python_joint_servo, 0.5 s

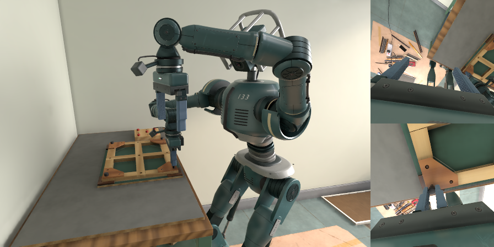R joints 75 36 -80 122 -100 97 99, 355 -102 75, 0 0 -100, -26 -97 0, 16. L joints 137 29 -124 68 -51 99 -151, 511 234 366, 0 0 -100, 0 -100 0, 110. Torso joints 381. Base. Camera 752 777 529, -44 -85 -28, -88 47 -1
right.servo_j([1.305, 0.633, -1.403, 2.126, -1.750, 1.691, 1.726])
right.gripper.move(0.016)
left.servo_j([2.397, 0.508, -2.170, 1.186, -0.882, 1.731, -2.627])
left.gripper.move(0.110)
torso.move(0.381)
base.move(0.000, 0.000, 0.000)

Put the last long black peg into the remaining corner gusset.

right.servo_j([1.274, 0.634, -1.427, 2.115, -1.795, 1.665, 1.715])
right.gripper.move(0.000)
